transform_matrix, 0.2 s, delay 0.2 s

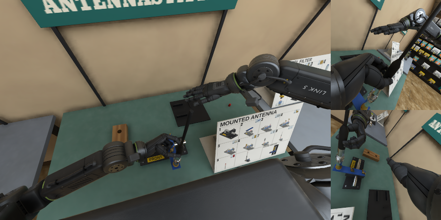R 368 -243 321, 0 0 -100, 50 86 0, 24, tips 47 87 63, 22 118 84, 4 129 86, -15 122 82, -34 103 72. L 240 -95 280, -53 -78 -34, -83 56 0, 15, tips 12 -25 104, 20 -53 105, 4 -54 104, -8 -34 51, -17 -33 46. Base. Head -14 55. Camera 121 -18 711, 56 -14 -82, -24 -97 0
right matrix: -0.864 0.503 -0.002 0.368 0.503 0.864 0.001 -0.243 0.002 -0.001 -1.000 0.321; gripper: 0.024; thumb: 0.047 0.087 0.063; index: 0.022 0.118 0.084; middle: 0.004 0.129 0.086; ring: -0.015 0.122 0.082; little: -0.034 0.103 0.072
left matrix: -0.195 -0.826 -0.528 0.240 -0.278 0.563 -0.778 -0.095 0.941 -0.005 -0.339 0.280; gripper: 0.015; thumb: 0.012 -0.025 0.104; index: 0.020 -0.053 0.105; middle: 0.004 -0.054 0.104; ring: -0.008 -0.034 0.051; little: -0.017 -0.033 0.046
base: 0.000 0.000 0.000
head: -0.243 0.958

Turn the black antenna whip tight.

right matrix: -0.864 0.503 -0.003 0.368 0.503 0.864 0.001 -0.243 0.003 -0.001 -1.000 0.321; thumb: 0.047 0.087 0.062; index: 0.022 0.120 0.081; middle: 0.004 0.128 0.086; ring: -0.015 0.121 0.082
left matrix: -0.271 -0.609 -0.745 0.243 -0.210 0.793 -0.572 -0.095 0.939 0.002 -0.343 0.279; gripper: 0.000; thumb: 0.016 -0.058 0.088; index: 0.018 -0.036 0.099; middle: 0.004 -0.038 0.098; ring: -0.008 -0.034 0.049; little: -0.017 -0.033 0.044
